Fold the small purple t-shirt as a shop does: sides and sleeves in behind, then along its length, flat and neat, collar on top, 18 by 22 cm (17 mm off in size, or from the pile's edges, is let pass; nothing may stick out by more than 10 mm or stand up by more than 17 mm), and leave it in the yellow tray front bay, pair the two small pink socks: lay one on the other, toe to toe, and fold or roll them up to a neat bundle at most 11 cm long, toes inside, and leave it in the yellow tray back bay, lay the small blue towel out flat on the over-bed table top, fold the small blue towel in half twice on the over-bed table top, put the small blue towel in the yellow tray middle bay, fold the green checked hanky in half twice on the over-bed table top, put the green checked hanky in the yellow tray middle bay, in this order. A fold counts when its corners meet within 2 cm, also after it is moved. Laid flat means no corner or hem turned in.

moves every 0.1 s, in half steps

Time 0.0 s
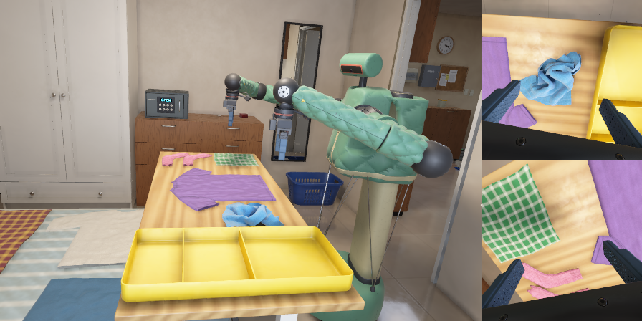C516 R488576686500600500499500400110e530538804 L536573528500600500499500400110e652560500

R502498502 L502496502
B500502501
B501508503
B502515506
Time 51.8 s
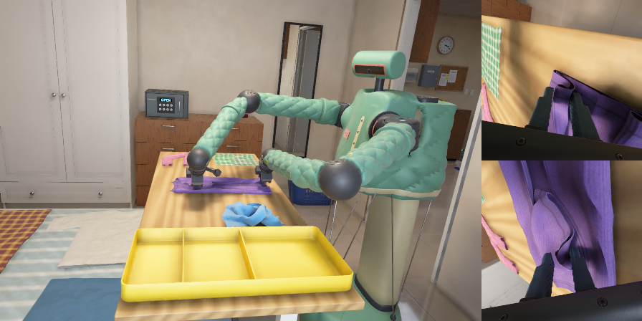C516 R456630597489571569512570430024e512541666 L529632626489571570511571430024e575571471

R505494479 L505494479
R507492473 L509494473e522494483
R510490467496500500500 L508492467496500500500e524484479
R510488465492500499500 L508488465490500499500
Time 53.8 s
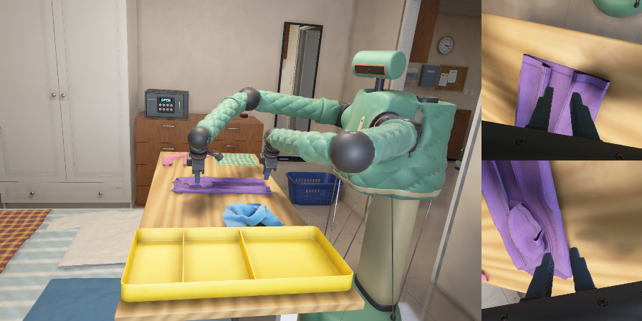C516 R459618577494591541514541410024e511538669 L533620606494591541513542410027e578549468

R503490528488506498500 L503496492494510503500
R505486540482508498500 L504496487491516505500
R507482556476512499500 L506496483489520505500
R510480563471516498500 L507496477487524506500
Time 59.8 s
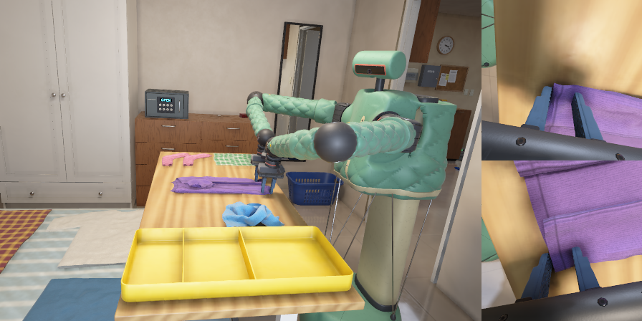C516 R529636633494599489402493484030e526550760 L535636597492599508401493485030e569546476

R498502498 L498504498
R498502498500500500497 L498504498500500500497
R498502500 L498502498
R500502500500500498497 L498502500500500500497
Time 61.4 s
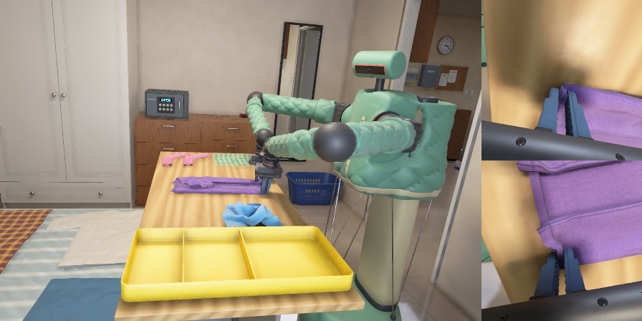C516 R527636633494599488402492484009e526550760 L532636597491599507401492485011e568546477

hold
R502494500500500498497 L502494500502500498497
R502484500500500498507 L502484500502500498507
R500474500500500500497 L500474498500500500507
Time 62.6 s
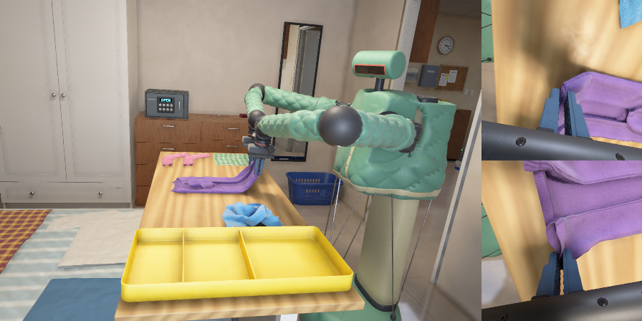C516 R516613631497599489401496484006e527538761 L522613595495600508401496485009e571535476

R447450493501500492500 L447452495501500492500e488488514
R440454491501500490500 L440454491501500490500e484492516
R436460490503500490500 L436458490503500490500e480496521
R432466490502500488500 L432464490502500488500
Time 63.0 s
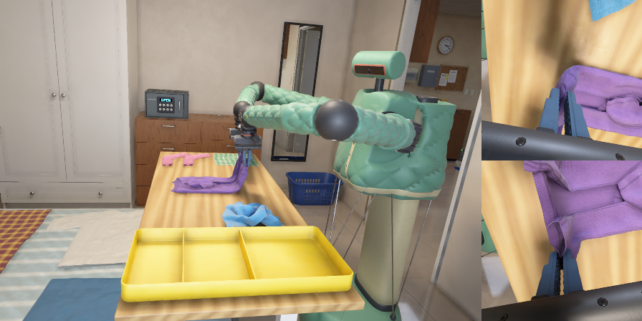C516 R502604629506599490401504484006e526535758 L508604593503600510401504485009e568531479

R430470489502500488500 L430470489502500488500
R426474489502500486500 L426474489502500488500
R426480489502500488500 L426480489500500488500e461506541
R424486489502500488500 L426486489500500486500e457510546
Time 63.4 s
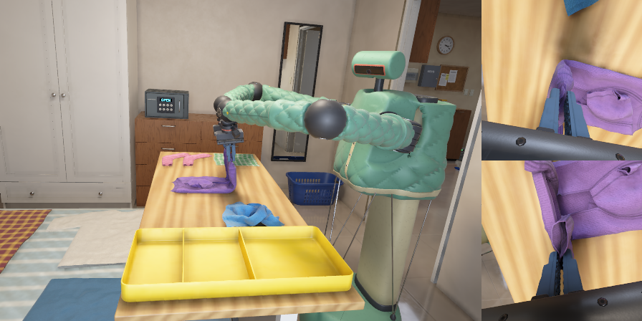C516 R486599627516598492402515484006e522535750 L491599591514598511402515485009e563532485

R430492489502500488500 L430490491502500486500e457516546
R438496490502500488500 L436498490502498488500e459524543
R444498491503500490500 L442498491501498490500e463518543
R453500494501500492500 L455502492501500492500
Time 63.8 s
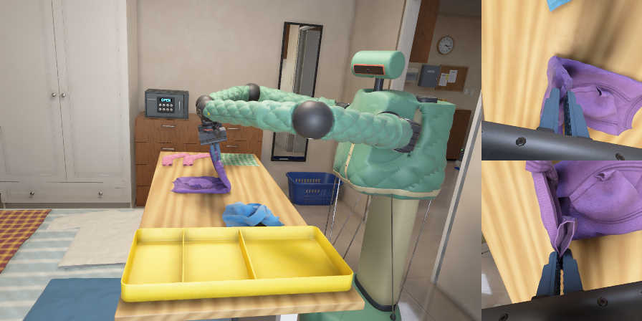C516 R472599624526596494404525484006e518537741 L477599589523596513404525485009e556534493

R465502496501500494500 L465502496501500494500
R483500496 L484500498
hold
R502496502
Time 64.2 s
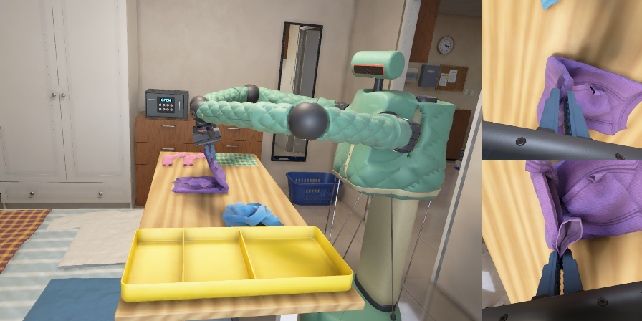C516 R468600624528596494405526484006e516538737 L474600588525596513405527485009e553535495

hold
hold
hold
R502498500 L500498500
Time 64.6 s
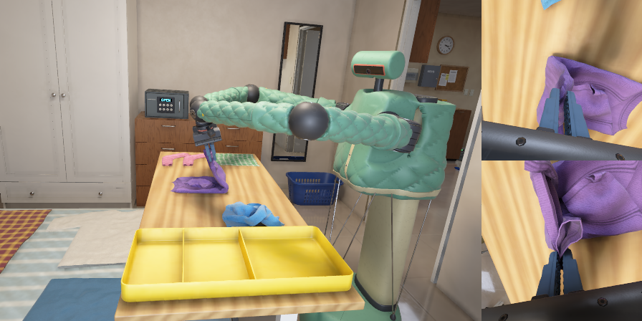C516 R468600624528596494405526484006e516538737 L474600588525596513405527485009e553535496

hold
hold
hold
hold
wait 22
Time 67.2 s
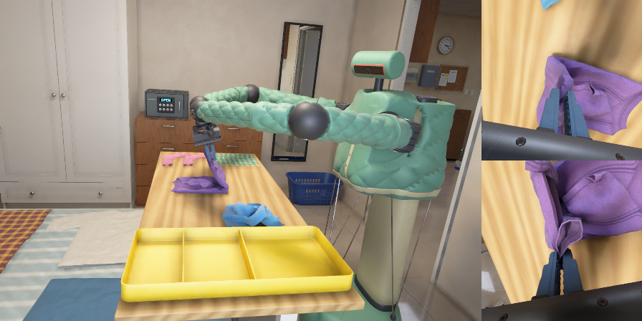C516 R468600624527596494405526484006e516538737 L473600588525596513405527485009e553535496

R488500498500500496500 L488500500500500496500
R471504496501500492500 L471504496501500494500
R455512494501500490500 L455512494501500492500
R446516491503500490500e480522434 L447516493501500490500e461524557
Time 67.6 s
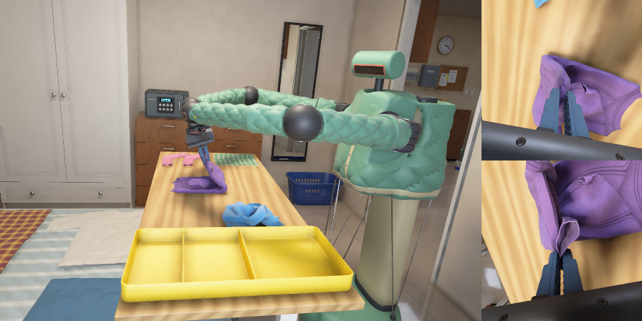C516 R460602623534594494407532485006e514540732 L466602587530594514407532485009e550538500

R442520491503502490500 L443520493502500488500e456530566
R444524491503500490500 L442522491502500488500e453540572
R449530492503500490500 L448530490501500490500e453544574
R453532492503500490500 L453532492501500490500e457546576
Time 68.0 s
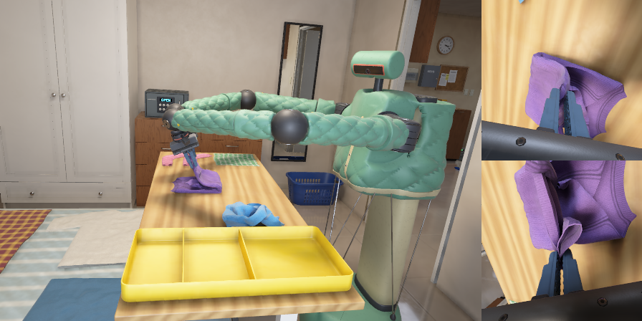C516 R448608621542591496410541486006e511545719 L453608585539591515410541486008e542543512

R455536494501500490500 L457534493501500490500e460544580
R461538495501500492500 L461540495501500492500
R469540496501500492500 L467540496501500494500
R473538495501500494500 L473540497501500494500
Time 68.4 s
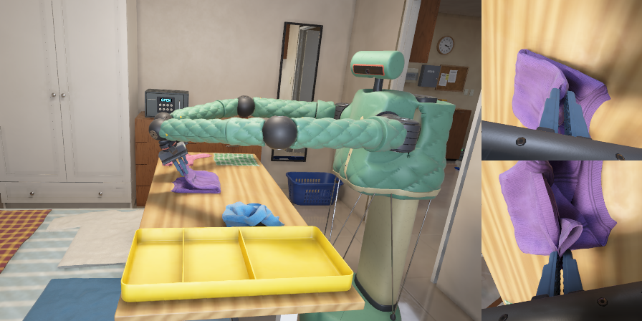C516 R439617620549587496413548486006e509552706 L444617584546587516413548486008e537550523

R479540497501500496500 L479538497501500494507
R486538498502500498500 L486536498
R490536499 L490536497
R494532499 L494534499
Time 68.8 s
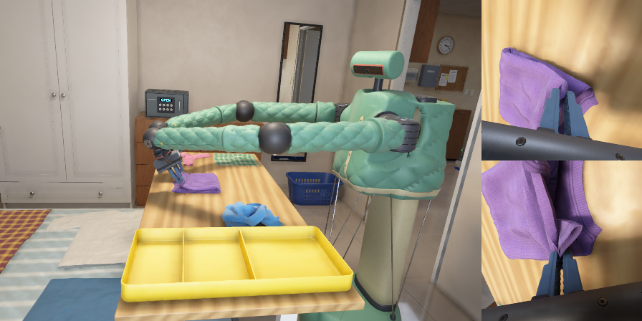C516 R435626619550586497414550486006e508558699 L441626584548586517414550487008e534557530

R498526500 L498530498e482532553
R500520500 L500520500
R502514500500500500500 L502510502
R504510500 L504508501
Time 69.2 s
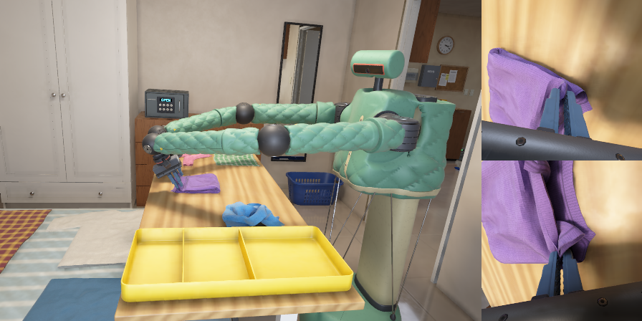C516 R435631619551586497414550486006e508560697 L440630584547586517414550486008e533559532

L504504500
R502498502
hold
hold
R504496501500500500524 L504494500500500498522
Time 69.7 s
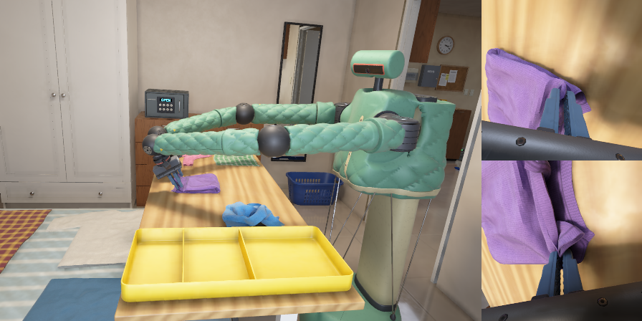C516 R434631619550586497414550486006e508561696 L440631584547586517414550486008e533560532

R504494501 L504492501
R506492501 L504492501
R506492499
R500494500500500502500 L502494498499500504500
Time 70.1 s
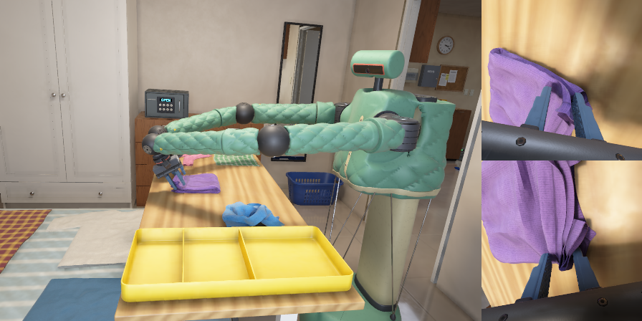C516 R435630619551586497414550486030e508560697 L440630584548586517415551486030e533559533

R496496499499500504500 L498496498499500506500
R490496497499500508500 L490496497499500508500
R482496498498500512500 L482496498498500512500
R475496497498500518500 L475496497498500518500
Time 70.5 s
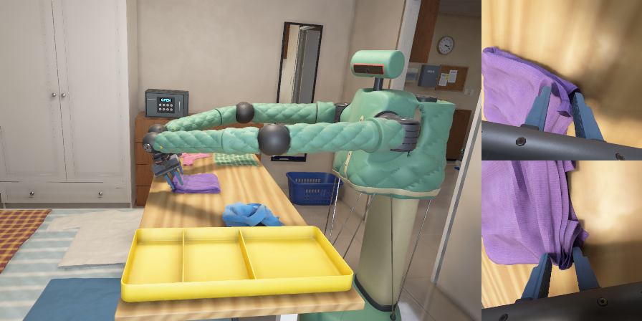C516 R432630619546589496412545486030e508559697 L437630583543589516412545486030e533558532

R473498497497500523500 L473496495497500521500
R471496496495500525500 L471494494495500525500e493500521
R469492496495500527500 L471492494495500527500e498496512
R471488496496500529500 L471490494496500529500e499496506
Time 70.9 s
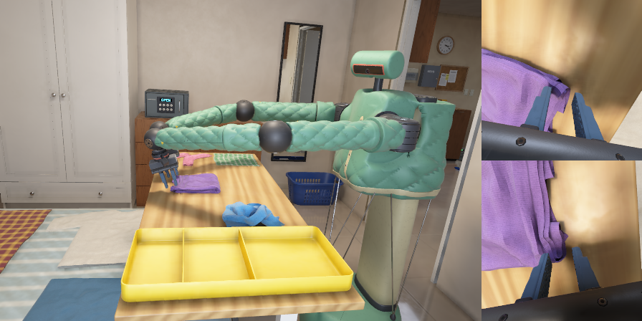C516 R425630618529596494405528485030e508557700 L431630582526596513405528485030e534555529

R477486497496500529500 L477486497496500529500
R488480498495500527500 L486478500495500527500
R500472500497500523500 L500474500497500523500
R516474502498500518500 L516474502498500518500
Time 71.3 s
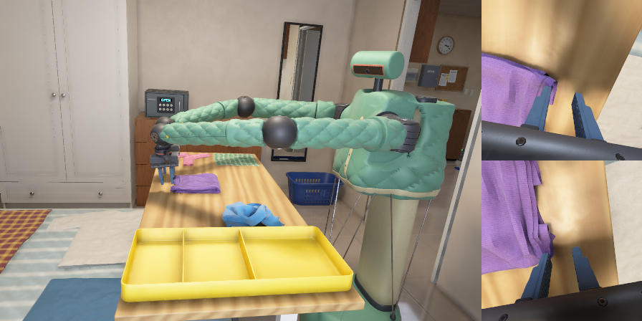C516 R422626617510599491402509484030e509552709 L427626582508599510402509484030e537549522

R529482504498500512500e503494522 L531480502500500512500
R537490505e502498516 L537494505
R535502508 L535502506
R523506503 L523504503500500500500
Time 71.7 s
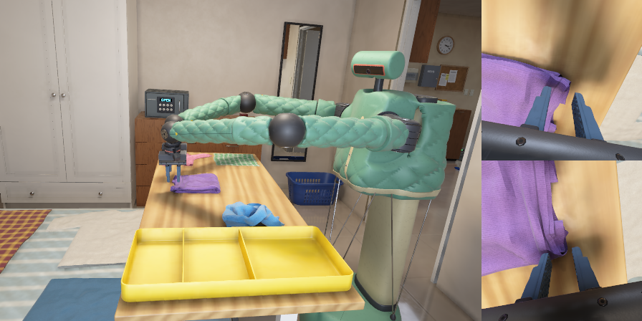C516 R428625618505599490401503484030e510548717 L434625583502600509401504484030e541547513

hold
hold
hold
hold
hold
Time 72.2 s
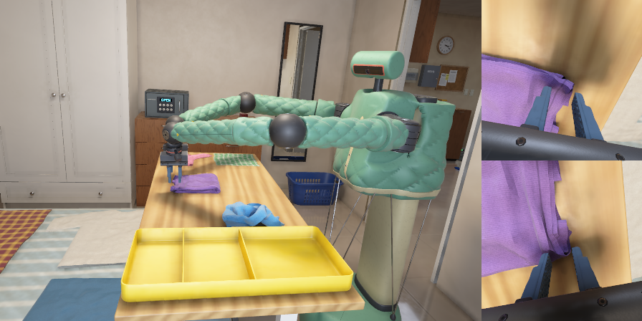C516 R429625618505599490401503484030e510548718 L435625583502600509401504484030e542547513

R504494501
L504494500
hold
hold
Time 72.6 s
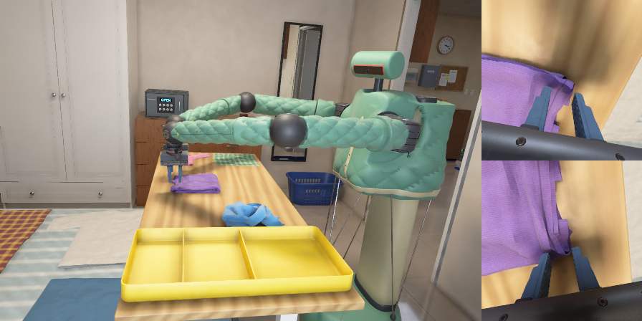C516 R429625618505599490401503484030e510548718 L435625583502600509401504484030e542546512

hold
R507502493498500498526 L502504504504500500526e487520522
R510510487498500496500 L505512507508500497500e487526522
R509520491499500494500 L505520505505500493500
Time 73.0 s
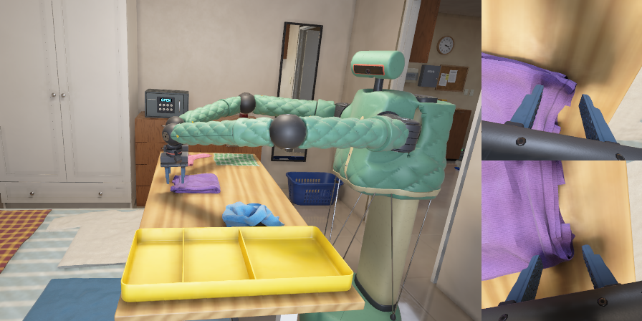C516 R430627616507599489401505484056e510549717 L435627584504599513401506485056e542547512

R506524497501500492500 L504524501503500492500
R504524501501500492500 L506526501501500494500
R504522500 L506524499501500496500
R506520499500500498500 L504518500
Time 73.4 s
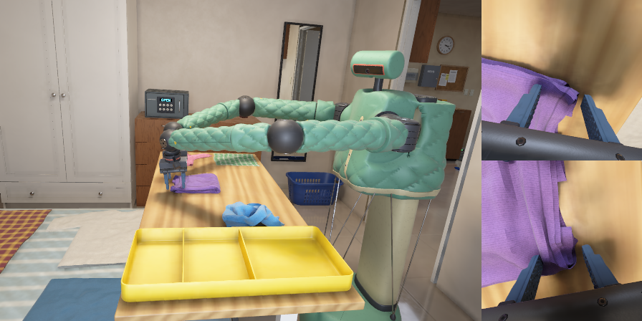C516 R431633616512599489402510484056e510553715 L436633583508599514402511485056e541552514

R504516501 L504516500
R502512502 L502512502
R502508500 L502508500
R502504500 L502504500
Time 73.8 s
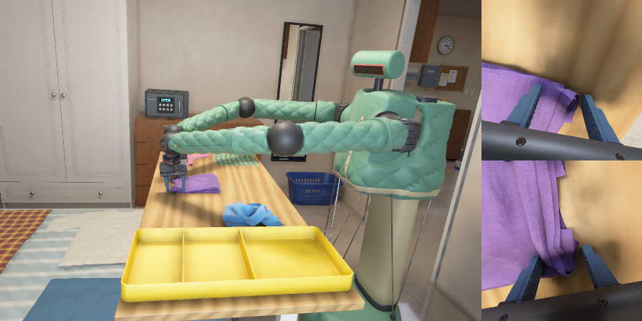C516 R431635616512599489402510484056e510555714 L436636583509599514402511485056e540554515

R502502500 L502502500
hold
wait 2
R502502502500500500497 L502500500500500500497
R504502501 L504500501
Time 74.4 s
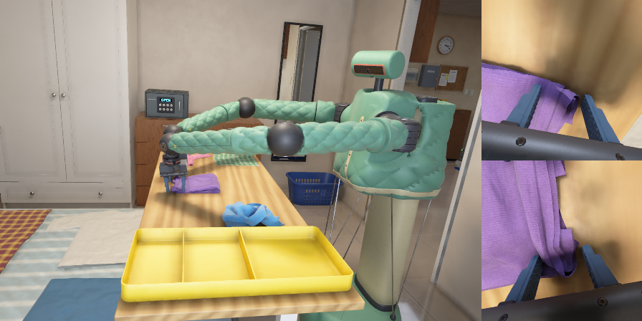C516 R431635616513599489402511484056e509555714 L436636584509599514402511485056e540554515

R506502501 L506500501500500500500
R506502501500502500497 L506500501500500498497
R506500501500502498500
R506502501500500498497 L504500501500500500497
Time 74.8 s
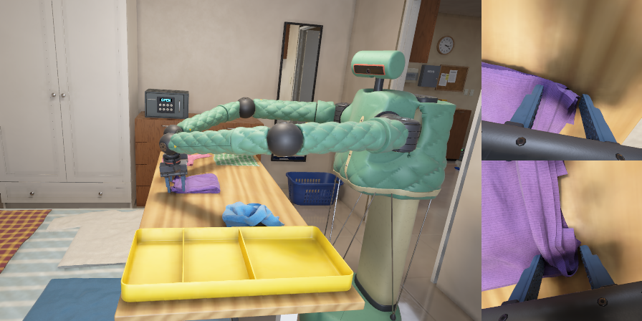C516 R432635617514599489402512485051e510555714 L436636584510598514402513485051e540554515

L506500501500500500500
R506502499502500500497 L506500499500500498497
R508502501502500498500 L506500501
R506500501500500498497 L506500501500500500497
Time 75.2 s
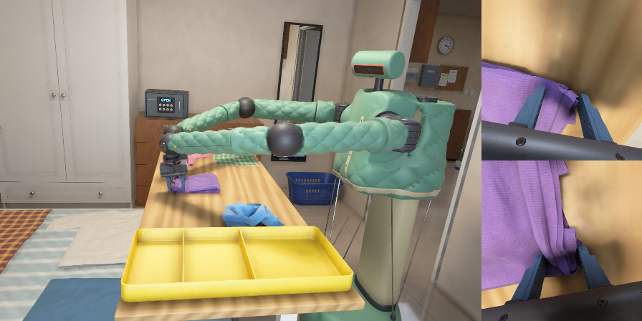C516 R432635617515598490402513484046e509555714 L437636584512598514402514485046e540555515

R506502501 Le490512519
R506502501500500498497 L506500501502500498497
R508502501 L506500501
R506502501500500498497 L506500499500500498497
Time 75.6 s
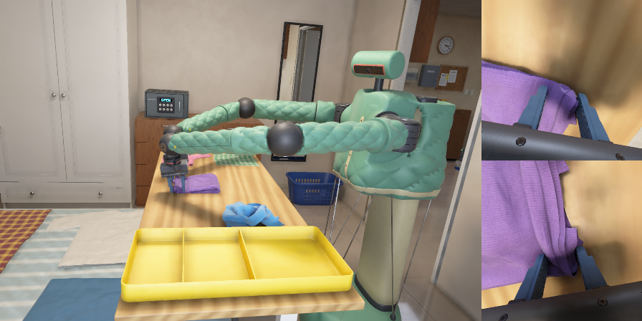C516 R433635617516598490402514485040e510555714 L438636584513598515402515485040e540554515

R508502501
R506502501500500498497 L506500501500498500497
R508502501
R506502501502500500497 L506500499500500498497
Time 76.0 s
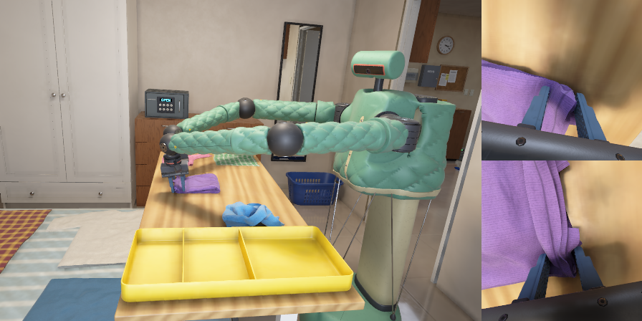C516 R434635617517598490402516485035e510556714 L438636584514598515403516484035e540554515

R506502501 L506500501
R506502501500500498497 L506500501500500498497
R506500501 L506500501
R506502501500500498497 L506500501500500500497
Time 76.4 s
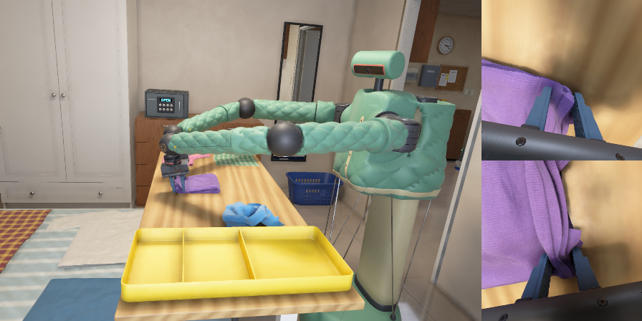C516 R434635617519598490403517485030e510556714 L439636584515598515403518484029e540554515

R508502501
R506502501500500498497 L506500499500500498497
R506502501 L506502501
R506502501502500500497 L504502501502500498497
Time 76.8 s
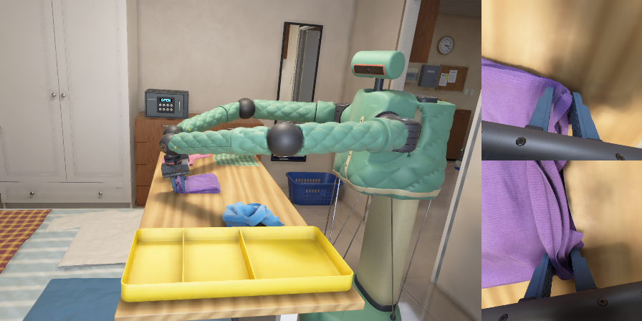C516 R435635617520597490403518485025e510556714 L440636584516598515403519484024e540555515

hold
R504502500500500500497 L504502500500500500497
hold
R504502501500500500497 L502502500500500502497
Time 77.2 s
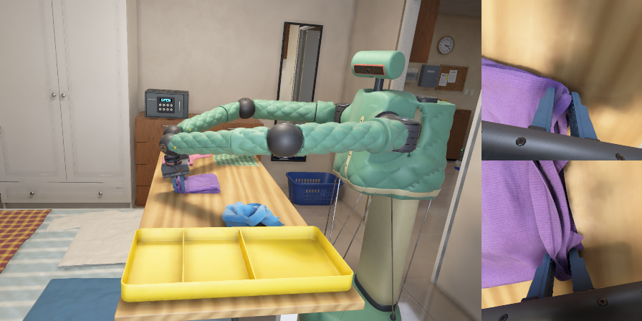C516 R435635617520598491403519485021e509556714 L440636584517597515403520485020e540555515

hold
R502502500500500500497 L502502500498500500497
hold
R502502502500500500497 L502502500500500500497
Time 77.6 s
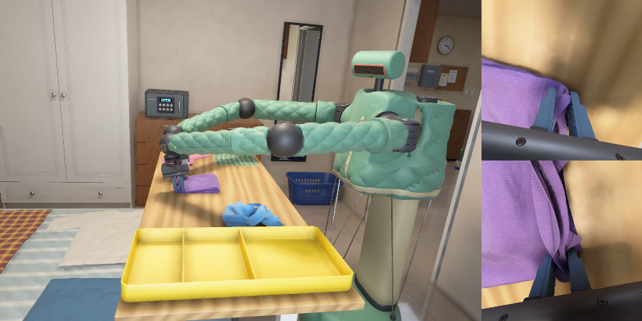C516 R435635617521597491403519485018e509556714 L440636584517597515403520485017e540555516

hold
R504504500498500500497 L502502500500500502497
hold
R502502502500500502497 L502502500500500500497
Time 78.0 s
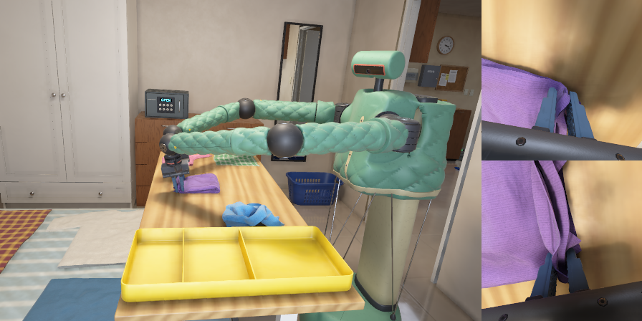C516 R435635617521597490403519485015e510556714 L440636584517597515403519485015e540555515

hold
R504504500500500500497 L502502500500500500497
hold
L504502500498500502497
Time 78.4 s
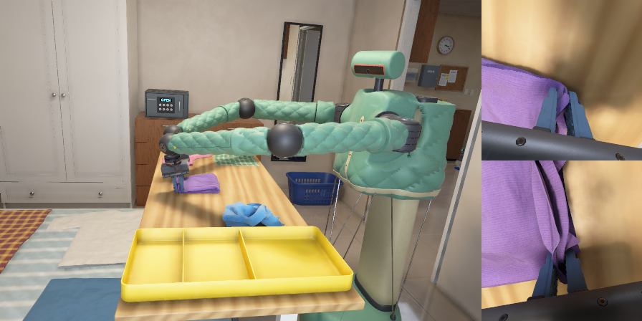C516 R435635617521597491403519485012e510556714 L440636584518597515403520485013e540555515

R502504502500500500497
L502502500500500500497
hold
L502502500500500500497
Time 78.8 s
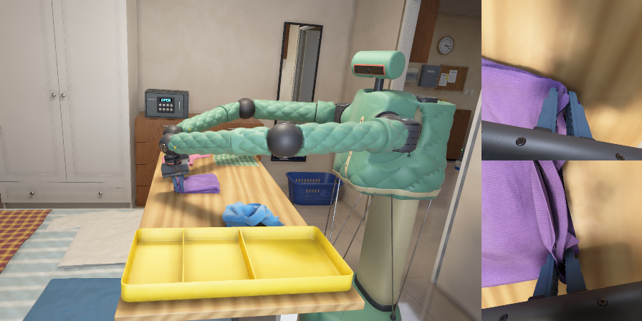C516 R435635617521597491403519485011e509556714 L440636584517597515403520485012e540555515

hold
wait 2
R502502500500500502497 L504500500498500500497
R502500500 L504500500498500500505
R504498501 L502498500500500502505
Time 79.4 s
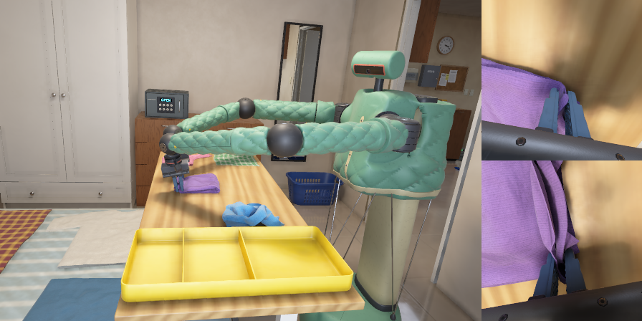C516 R435635617520597491403519485009e509556714 L440635584517597515403519485010e540555515

R504496501 L502496500500500502505
R504494501498500502497 L504494500500498502505
R504490501499500504500 L506490501499498504505
R504486501499500504500 L506484501499500504505e493498511
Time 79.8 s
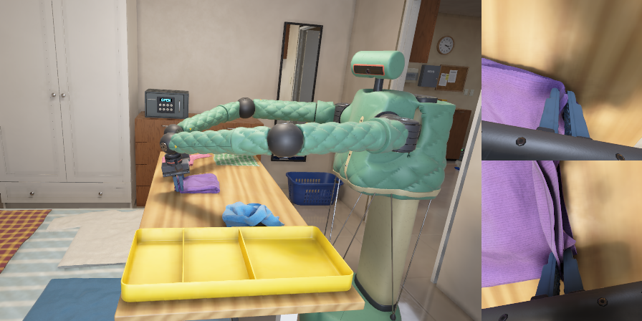C516 R435634617519598490403517485007e510555715 L440635584515598515403518484008e541554514

R506480501500500504500 L506478501499500504500
R508474501501500506500 L506472501499500504505
R508472503499500506500 L508474501500500504500
R508472503499500504500 L508472501501500506500
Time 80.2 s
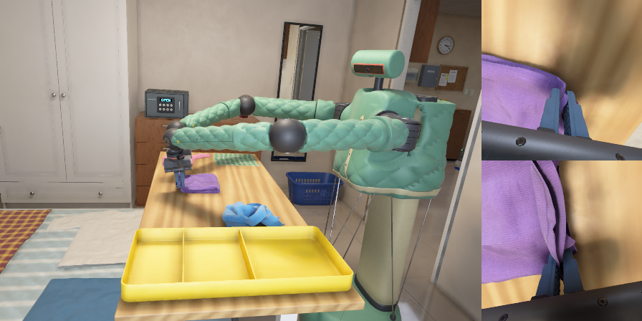C516 R436630617515598490402514484007e510551718 L441630585512598514402515484008e542550512

R508478501499500504500 L508478501
R506486499 L506486499498500502500
hold
hold
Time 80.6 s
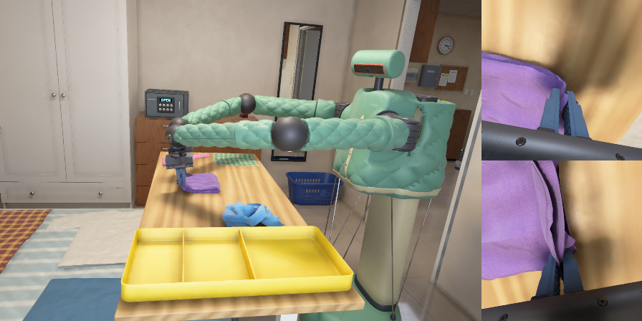C516 R437627617513599489402512484007e511550720 L442627584510599514402512484008e543549510

hold
hold
hold
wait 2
R504492501 L504492501
